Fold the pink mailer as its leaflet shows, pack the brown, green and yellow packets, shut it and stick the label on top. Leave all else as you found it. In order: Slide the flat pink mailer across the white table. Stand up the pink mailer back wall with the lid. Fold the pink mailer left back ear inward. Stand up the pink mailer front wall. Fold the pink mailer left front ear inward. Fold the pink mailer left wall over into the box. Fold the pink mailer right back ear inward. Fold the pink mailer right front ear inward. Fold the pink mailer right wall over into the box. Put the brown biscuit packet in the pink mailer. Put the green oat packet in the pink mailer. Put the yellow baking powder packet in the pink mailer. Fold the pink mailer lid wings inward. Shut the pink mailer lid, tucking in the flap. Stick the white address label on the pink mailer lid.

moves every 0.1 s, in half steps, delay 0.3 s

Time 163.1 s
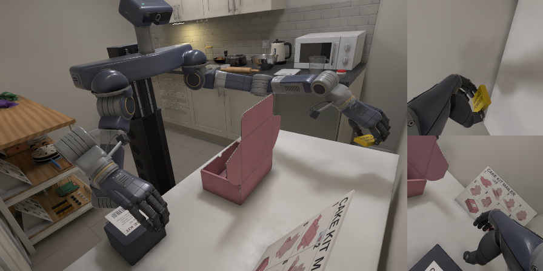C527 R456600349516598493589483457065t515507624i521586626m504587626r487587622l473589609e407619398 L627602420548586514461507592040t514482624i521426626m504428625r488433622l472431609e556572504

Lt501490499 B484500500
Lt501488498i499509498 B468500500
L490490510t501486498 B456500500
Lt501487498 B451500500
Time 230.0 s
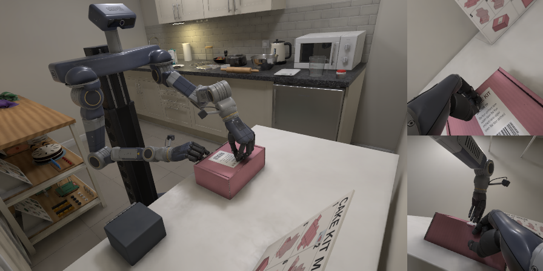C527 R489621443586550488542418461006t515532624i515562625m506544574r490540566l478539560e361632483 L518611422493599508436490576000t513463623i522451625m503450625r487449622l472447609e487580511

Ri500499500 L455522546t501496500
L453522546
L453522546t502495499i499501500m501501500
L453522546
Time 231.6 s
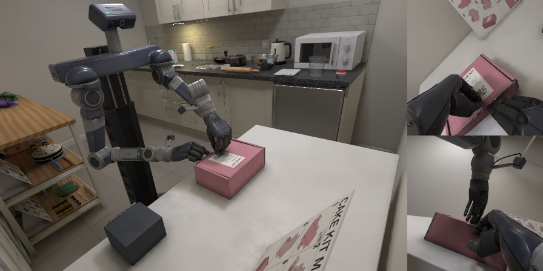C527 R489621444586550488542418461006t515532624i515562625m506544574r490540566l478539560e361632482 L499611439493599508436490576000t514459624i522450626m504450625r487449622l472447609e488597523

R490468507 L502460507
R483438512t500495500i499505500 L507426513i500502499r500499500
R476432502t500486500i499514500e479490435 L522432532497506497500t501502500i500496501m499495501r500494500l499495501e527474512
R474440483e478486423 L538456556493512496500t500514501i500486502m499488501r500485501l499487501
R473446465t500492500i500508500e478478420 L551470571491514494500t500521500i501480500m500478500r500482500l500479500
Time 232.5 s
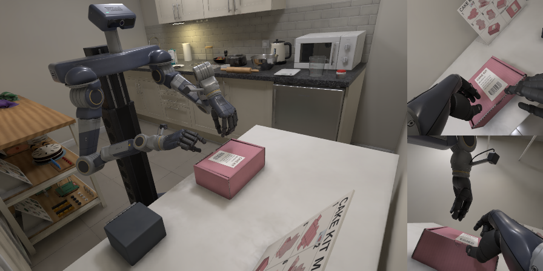C527 R483605440586550488542418461025t515519624i515575625m506544574r490540566l478539560e355629465 L507596450497600504442495581018t514471625i521438627m504438626r487436623l471434610e494593529

R468456444 L556478577493514496500i500499500
R468458444 L556478577493514496500l500499500
R468460447 L553478571493514496500
R481476468 L532486545494508497500
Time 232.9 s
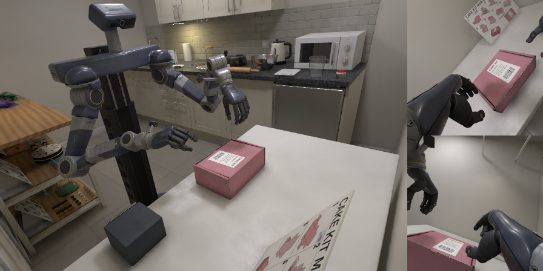C527 R476596427586550488542418461026t515519624i515575625m506544574r490540566l478539560e348620448 L521592466501600497452503588041t515481624i521425626m504425625r487425621l473423609e498597543

R493492490
L499500501
R499500501
hold
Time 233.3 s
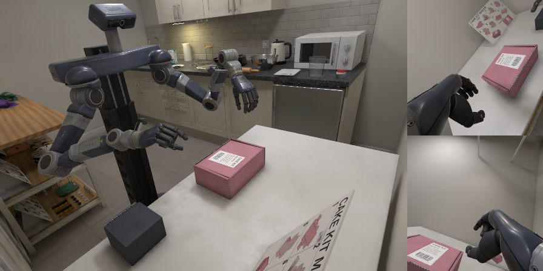C527 R471588417586550488542418461026t515519624i515575625m506544574r490540566l478539560e341609437 L531587480504600492461509592042t515482624i521425625m504425625r487425621l473422609e500598552

hold
hold
hold
hold
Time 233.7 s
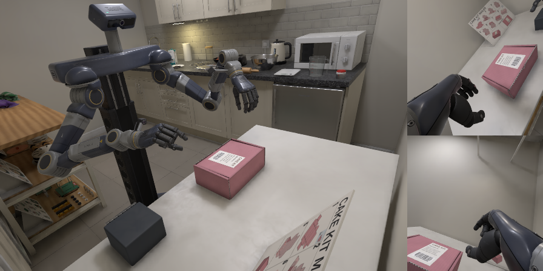C527 R471588417586550488542418461026t515519624i515575625m506544574r490540566l478539560e341609437 L531588480504600492461509592042t515482624i521425625m504425625r487425621l473422609e500599552

hold
hold
hold
hold
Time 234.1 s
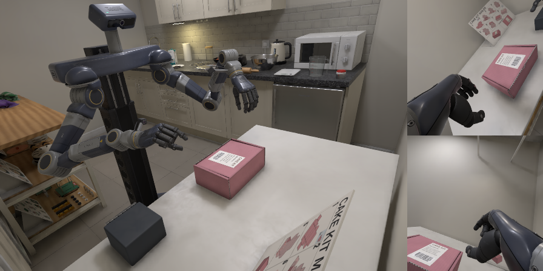C527 R471588417586550488542418461026t515519624i515575625m506544574r490540566l478539560e341609437 L531588480504600492461509591042t515482624i521425625m504425625r487425621l473422609e500598552

hold
hold
hold
hold
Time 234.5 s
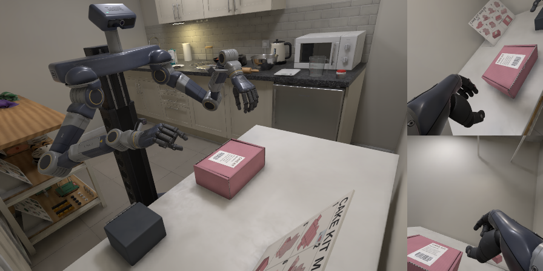C527 R471588417586550488542418461026t515519624i515575625m506544574r490540566l478539560e341609437 L531588480504600492461509591042t515482624i521425625m504425625r487425621l473422609e500598552

done
